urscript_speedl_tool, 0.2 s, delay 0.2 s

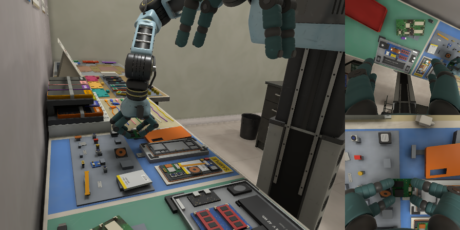R -98 312 689, -7 99 15, 91 0 41, 27, tips 19 -21 109, 19 21 110, -19 21 110, -19 -21 109. L 73 6 321, 0 100 0, -70 0 71, 112, tips 19 66 131, 19 -66 131, -19 -66 131, -19 66 131. Base. Camera 356, 2 32 95, 100 -7 0

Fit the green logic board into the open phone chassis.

speedl(in_tool([-0.054, 0.091, 0.042, 0.00, -0.22, 0.00]), a=5) # right
rq_move(229) # right
set_thumb([0.000, 0.000, 0.000]) # right
set_index([0.000, 0.000, 0.000]) # right
set_middle([0.000, 0.000, 0.000]) # right
set_ring([0.000, 0.000, 0.000]) # right
speedl(in_tool([0.000, 0.000, 0.000, 0.00, 0.00, 0.00]), a=5) # left
rq_move(0) # left
set_thumb([0.000, 0.000, 0.000]) # left
set_index([0.000, 0.000, 0.000]) # left
set_middle([0.000, 0.000, 0.000]) # left
set_ring([0.000, 0.000, 0.000]) # left
set_base([0.000, 0.000, 0.00])
